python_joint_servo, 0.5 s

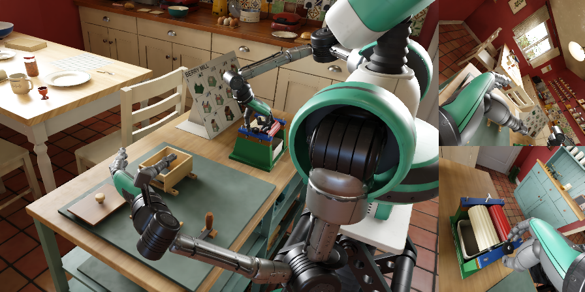R joints 95 47 -110 98 93 -108 -171, 397 -278 152, 0 -2 -100, -73 -68 1, 40, tips 15 19 124, 24 73 125, 6 75 125, -10 40 66, -21 39 60. L joints -2 0 42 125 86 -77 39, 410 279 322, 31 -95 8, -95 -30 12, 96, tips 15 12 123, 21 -106 124, 4 -106 125, -13 -107 122, -28 -104 102. Torso joints 315. Base. Camera -33 735 738, 42 -74 -52, -85 -52 5
right.servo_j([1.659, 0.820, -1.928, 1.717, 1.624, -1.889, -2.991])
right.gripper.move(0.040)
right.move_thumb(0.015, 0.019, 0.124)
right.move_index(0.024, 0.073, 0.125)
right.move_middle(0.006, 0.075, 0.125)
right.move_ring(-0.010, 0.040, 0.066)
right.move_little(-0.021, 0.039, 0.060)
left.servo_j([-0.040, -0.003, 0.726, 2.178, 1.496, -1.341, 0.688])
left.gripper.move(0.096)
left.move_thumb(0.015, 0.012, 0.123)
left.move_index(0.021, -0.106, 0.124)
left.move_middle(0.004, -0.106, 0.125)
left.move_ring(-0.013, -0.107, 0.122)
left.move_little(-0.028, -0.104, 0.102)
torso.move(0.315)
base.move(0.000, 0.000, 0.000)

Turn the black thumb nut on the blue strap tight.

right.servo_j([1.654, 0.823, -1.926, 1.708, 1.629, -1.881, -2.986])
right.gripper.move(0.029)
right.move_thumb(0.015, 0.021, 0.124)
right.move_index(0.024, 0.065, 0.125)
right.move_middle(0.006, 0.066, 0.125)
right.move_ring(-0.010, 0.040, 0.065)
